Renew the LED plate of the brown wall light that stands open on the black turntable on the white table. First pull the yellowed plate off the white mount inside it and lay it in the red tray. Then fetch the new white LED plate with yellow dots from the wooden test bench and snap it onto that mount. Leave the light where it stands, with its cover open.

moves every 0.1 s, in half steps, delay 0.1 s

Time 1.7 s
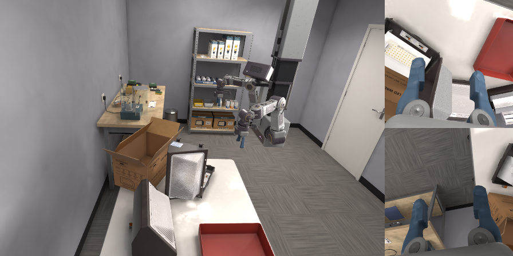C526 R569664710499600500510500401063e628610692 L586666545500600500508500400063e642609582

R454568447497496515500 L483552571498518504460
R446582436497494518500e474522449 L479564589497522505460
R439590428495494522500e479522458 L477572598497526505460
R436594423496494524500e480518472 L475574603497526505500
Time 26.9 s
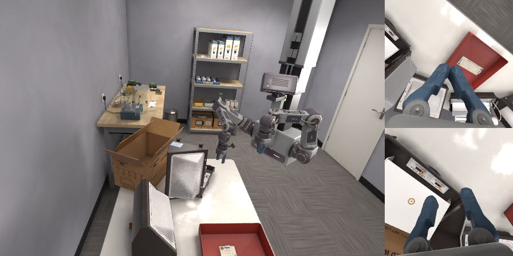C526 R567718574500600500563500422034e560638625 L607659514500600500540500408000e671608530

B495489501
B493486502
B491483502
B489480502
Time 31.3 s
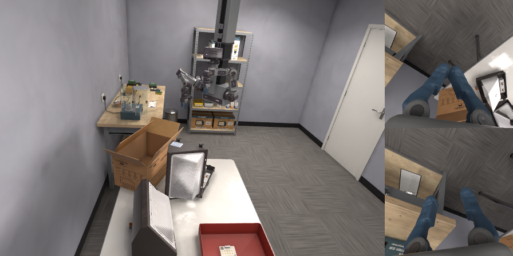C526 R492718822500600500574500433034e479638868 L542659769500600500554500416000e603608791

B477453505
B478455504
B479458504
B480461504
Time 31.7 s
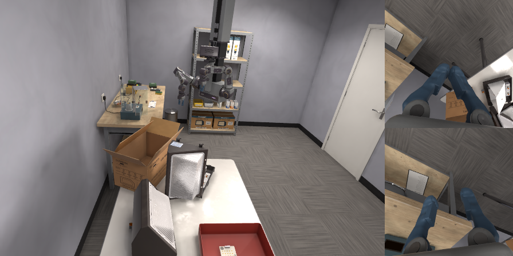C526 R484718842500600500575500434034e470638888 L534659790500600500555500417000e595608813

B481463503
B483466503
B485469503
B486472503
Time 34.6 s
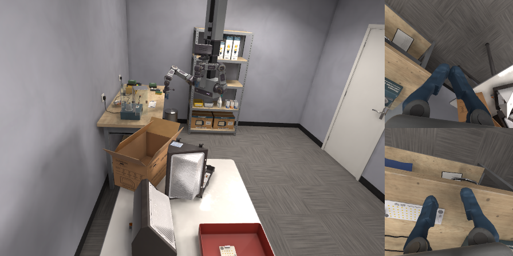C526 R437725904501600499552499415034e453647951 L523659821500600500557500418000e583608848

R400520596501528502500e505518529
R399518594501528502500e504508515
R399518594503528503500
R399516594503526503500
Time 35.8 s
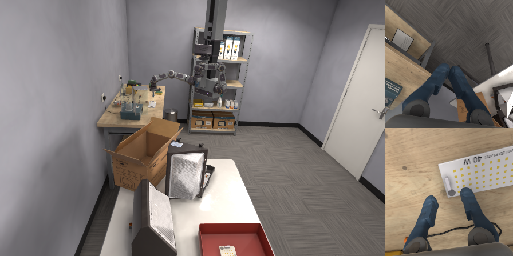C526 R391737946501600500511500401034e448660944 L523659821500600500557500418000e583608848

R489538509500502503500
R494524502
hold
hold
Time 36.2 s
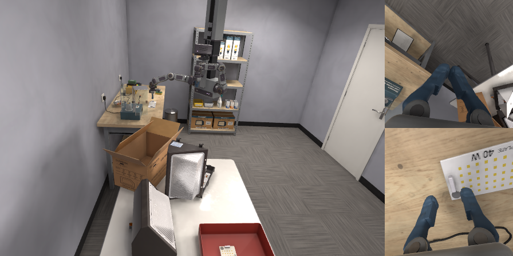C526 R389743948500600500510500400034e446666942 L523659821500600500557500418000e583608848

R500500500
hold
hold
hold
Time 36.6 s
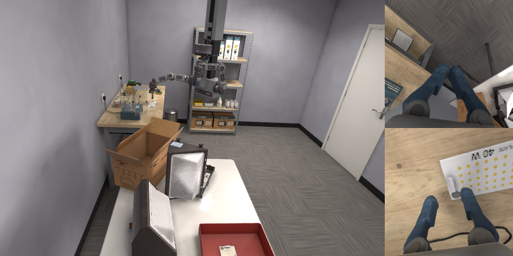C526 R389743948500600500510500400034e446666942 L523659821500600500557500418000e583608848

R502504499
R502510496
R503520495
R505530493
R506534495
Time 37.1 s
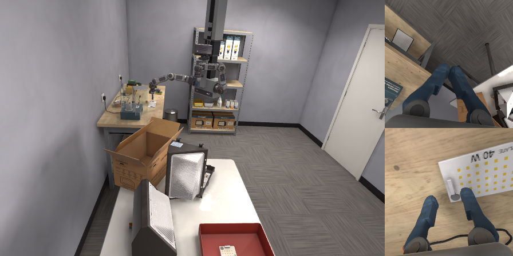C526 R389746947500600500510500400034e446667942 L523659821500600500557500418000e583608848

R505536496
R503530497
R502524499
R500516500
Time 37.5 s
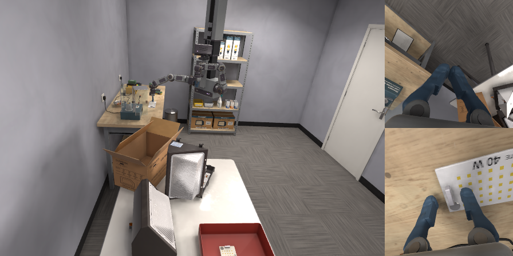C526 R390751947500600500509500400034e446670942 L523659821500600500557500418000e583608848

R499512498
hold
hold
hold
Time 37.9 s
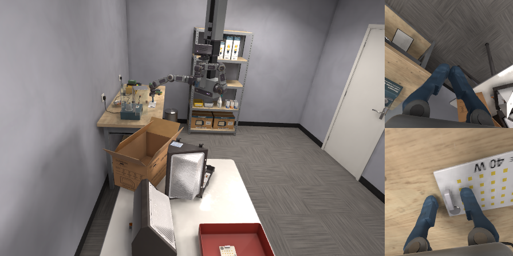C526 R390753946500600500510500400034e446671942 L523659821500600500557500418000e583608848

R500500500500500500466
hold
hold
hold
hold
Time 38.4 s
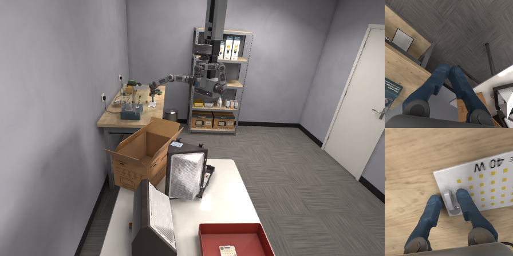C526 R390753946500600500510500400018e446671942 L523659821500600500557500418000e583608848

hold
hold
hold
hold
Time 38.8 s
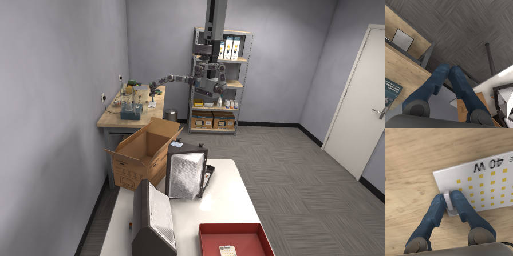C526 R390753946500600500510500400007e446671942 L523659821500600500557500418000e583608848

hold
R500494500
R500490500
R500476500
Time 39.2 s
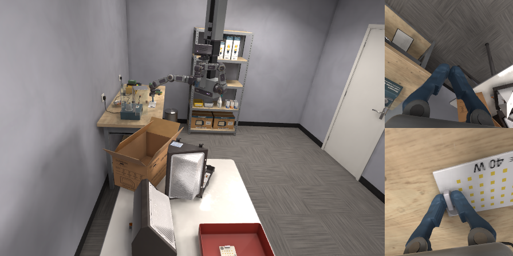C526 R390753946500600500509500400007e446671942 L523659821500600500557500418000e583608848

R500464500
R500442500
R502424499
R510416490499498498500
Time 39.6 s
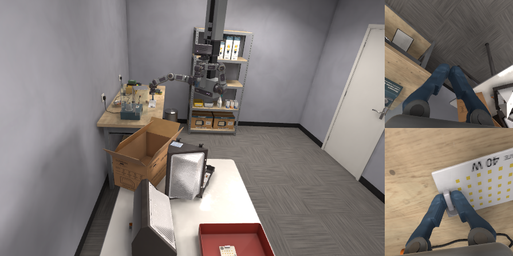C526 R390746947500600500510500400007e446667943 L523659821500600500557500418000e583608848

R522416480499496498500
R541432462499490498500
R561446445499484498500e525452550
R579464429499478498500e527466558
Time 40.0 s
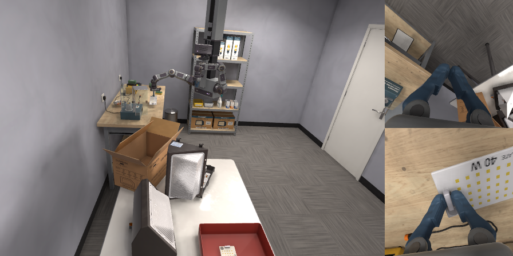C526 R394733943499600501513501401007e449657946 L523659821500600500557500418000e583608848

R588472418499476498500
R595478413499474498500
R596480412497474497500
R596482412497472497500
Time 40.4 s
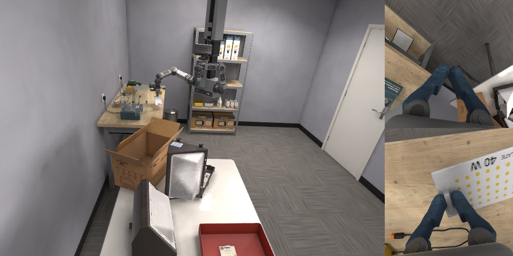C526 R409729929499600501526501404007e453652955 L523659821500600500557500418000e583608848

R596482412497472497500
R596482412497474497500
R596482412497474497500
R596484412497474497500
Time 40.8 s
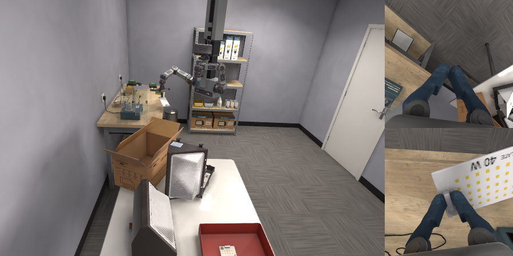C526 R425726915499600501541501409007e455649957 L523659821500600500557500418000e582608848

R596484412499474498500
R596484412497474497500
R596484412497472497500e498468440
R596484412497472497500
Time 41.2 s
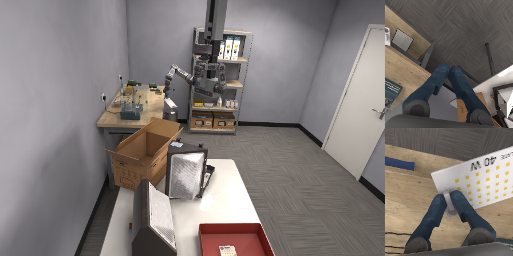C526 R441723900499600501554502416007e454643950 L523659821500600500557500418000e582608848

R598484411497472497500
R598484411497474497500
R597484414499474496500
R591484419499476496500
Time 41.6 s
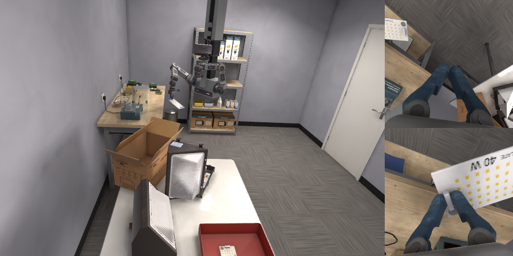C526 R457720886498600501567502425007e455637937 L523659821500600500557499418000e582608848

R582486426497478497500
R563490444497482497500
R545494461497488497500
R526496479
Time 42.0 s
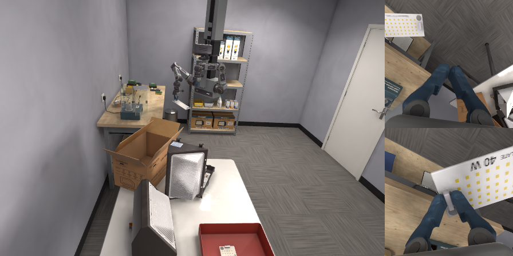C526 R470718875499600500575501434007e459632923 L523659821500600500557499418000e582608848

hold
hold
hold
hold
B501502499
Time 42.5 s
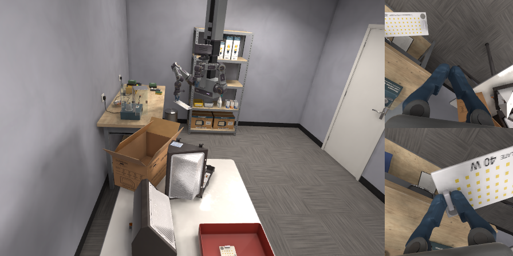C526 R472718873500600500576500435007e460631920 L523659821500600500557500418000e583608848

B502506497
B503511493
B505518489
B508524486
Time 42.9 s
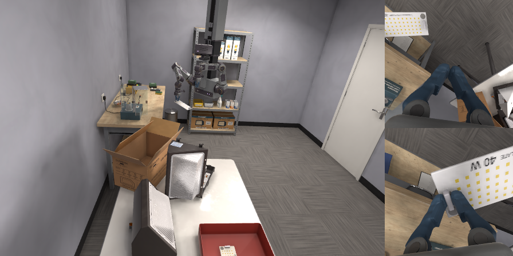C526 R473718871500600500575500434007e462631919 L524659819500600500555500417000e583608846

B510530482
B511535479
B513541476
B515545473
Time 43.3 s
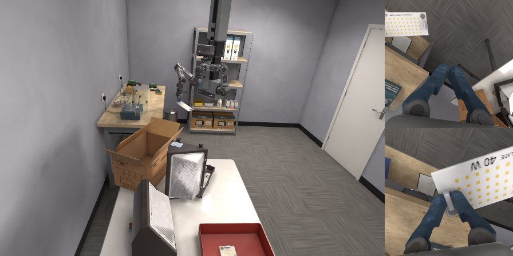C526 R479718864500600500571500430007e470631913 L526659808500600500551500414000e587608833

B517549470
B518553467
B519558465
B520561464
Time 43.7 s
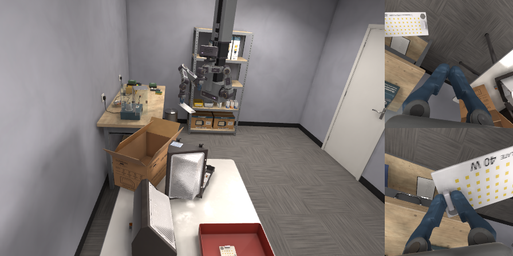C526 R488718851500600500564500423007e482631902 L529659792500600500542500409000e592608812

B522563462
B523565460
B523567459
B523568459
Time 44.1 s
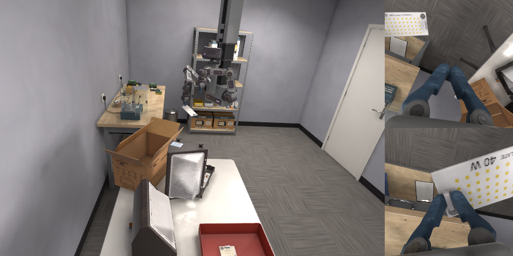C526 R497718834500600500555500416007e497631885 L531659770500600500531500405000e596608783

B523568459
B523568459
B523568459
B523567459
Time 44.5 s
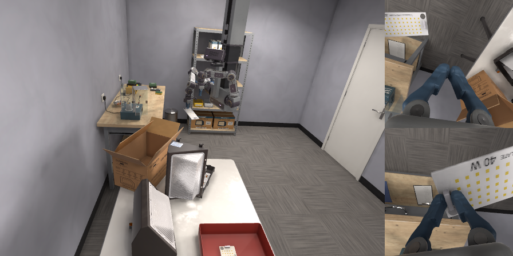C526 R504718815500600500544500410007e511631866 L530659747500600500519500402000e596608752

B523565460
B522563462
B521561464
B519557465
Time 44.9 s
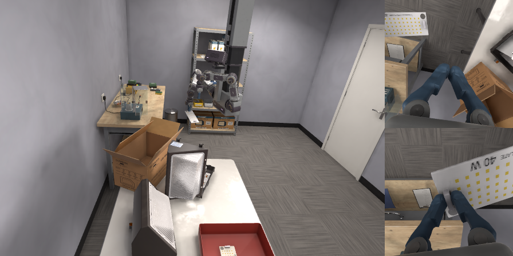C526 R509718796500600500533500405007e522631845 L526659725500600500507500400000e592608722

B518553467
B516550470
B515546473
B513541476
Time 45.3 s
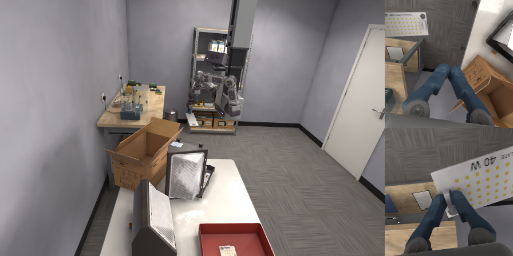C526 R511718780500600500523500403007e529631828 L522659708500600500497500400000e586608698

B512535479
B510529482
B508524485
B505519489
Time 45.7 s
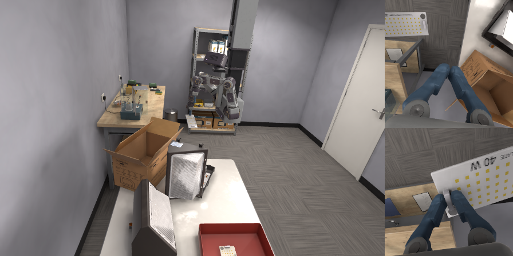C526 R511718770500600500517500402007e532631815 L517659698500600500491500400000e581608682

B503513492
B502506496
B500503498
B497505497
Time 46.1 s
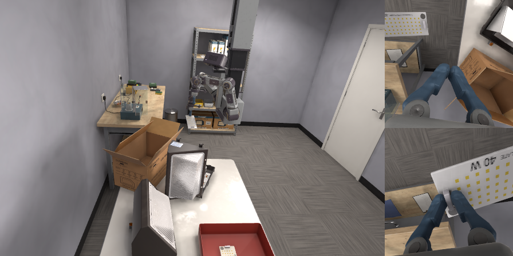C526 R511718767500600500515500401007e534631811 L516659694500600500489500401000e579608676

B495511493
B492518488
B490525484
B487530481
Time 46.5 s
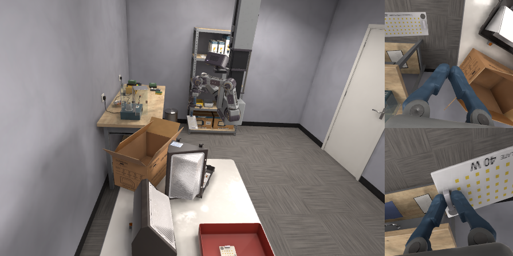C526 R516718765500600500513500401007e538631808 L519659692500600500486500401000e581608673

B485535478
B483540475
B481545471
B480549468
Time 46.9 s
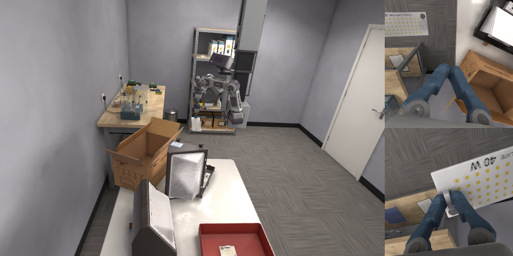C526 R527718755500600500506500400007e552631798 L525659682500600500479500402000e585608660

B478553466
B477556464
B476559462
B475562461
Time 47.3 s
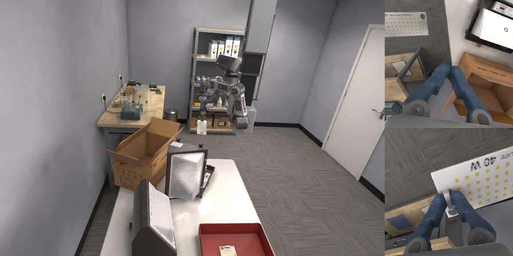C526 R543718740500600500495500400007e571631781 L533659668500600500469500405000e590608640

B473564460
B473565458
B473566457
B473567457
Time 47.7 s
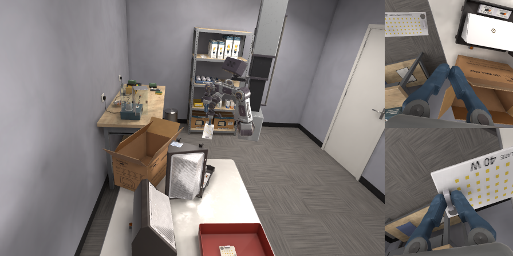C526 R560718721500600500482500402007e592631758 L541659650500600500457500410000e594608616

B473567457
B473566458
B473565459
B474563460
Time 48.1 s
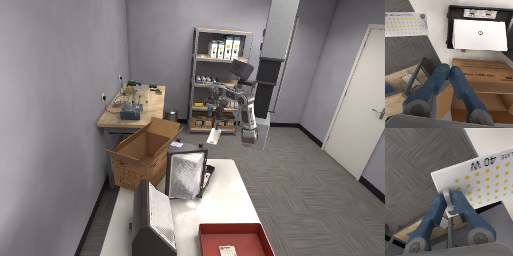C526 R574718698500600500470500405007e611631731 L546659631500600500446500416000e594608590

B475561461
B476558463
B477555465
B479551467
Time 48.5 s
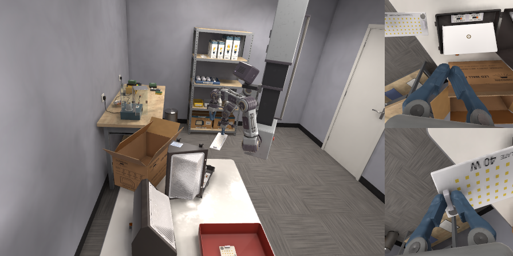C526 R585718676500600500459500409007e626631704 L549659613500600500436500423000e592608566

B481547469
B482542473
B484537476
B486532479
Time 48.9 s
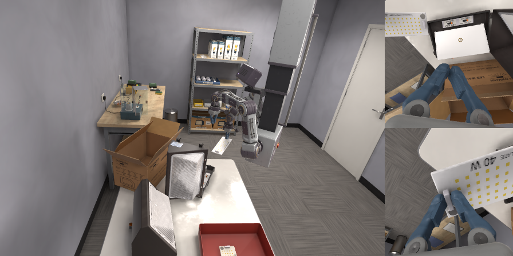C526 R591718659500600500451500413007e634631682 L549659599500600500430500429000e588608548

B488527483
B491521486
B493515490
B496509494
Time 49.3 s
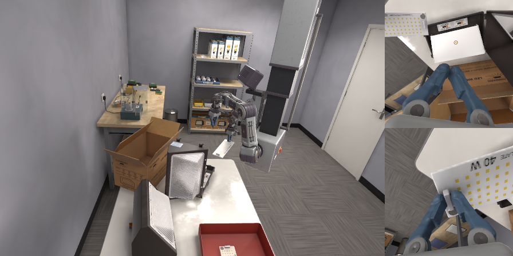C526 R593718649500600500446500416007e638631668 L549659591500600500426500432000e585608537

B498504498
hold
hold
hold
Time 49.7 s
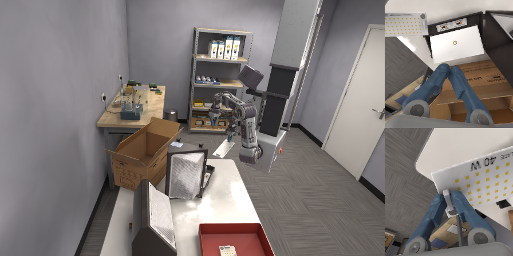C526 R594718648500600500446500416007e639631666 L549659590500600500426500433000e584608535

hold
R492504493501498504500 L497508500
R483510485502496509500 L494518502501502502500
R468520470503494516500 L488536502501504502500
R452530456503490526500 L483554501500508503500
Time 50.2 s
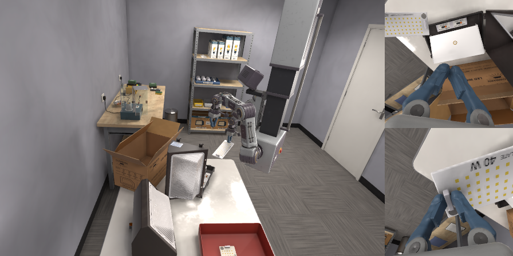C526 R592719646497600502447500415007e638631665 L548661590499600500425500433000e583608535

R436538443506488533500 L477574503501510504500
R429544434507486541500 L473588504502512506500
R421548428508484542500 L470594504502512506500
R421548425507482543500 L468598505502512506500
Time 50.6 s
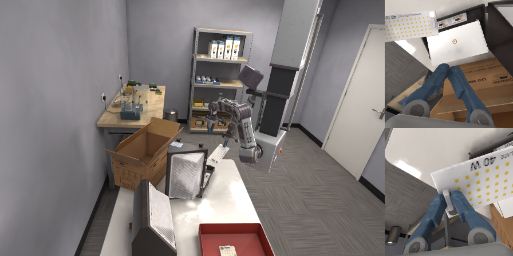C526 R582726637479598505453495412007e629634663 L544674591497600500422498438000e578610535

R420548423507482543500 L468598505502512506500
R420548423508482545500e412554455 L467600504502512506500
R418548424508484545500e414562448 L467602504503514507500
R421548425510484544500e419568444 L467604504503514507500
